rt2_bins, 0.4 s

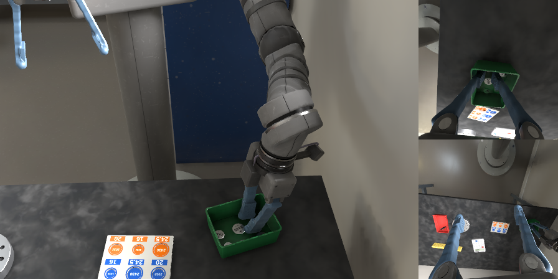R 375 -180 1108, 0 0 -100, 0 100 0, 124. L 637 86 840, -1 -18 -98, 100 -3 0, 16. Camera 1041 -130 1485, -69 23 -69, 32 95 0

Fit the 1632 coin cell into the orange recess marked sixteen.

0 128 128 128 128 128 128 0 128 131 128 134 128 128 222
